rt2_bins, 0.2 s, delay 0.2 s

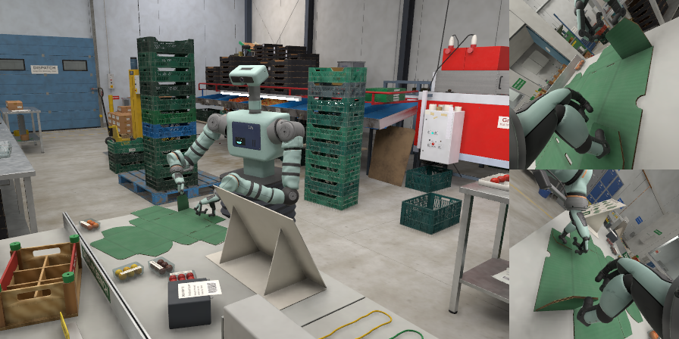R 412 -124 76, 10 13 -99, 58 80 17, 20, tips 14 17 89, 13 63 91, 5 36 63. L 416 37 13, 14 -9 -99, -81 57 -17, 21, tips 12 -16 90, 14 -63 91, 5 -36 62. Base. Camera 1588 1293 655, -75 -62 -24, -64 77 1

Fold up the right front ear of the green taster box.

0 130 145 112 128 128 106 191 127 127 128 128 128 128 128 128 128 128 128 128 128 128 128 176 129 128 127 128 128 128 128 128 128 128 128 128
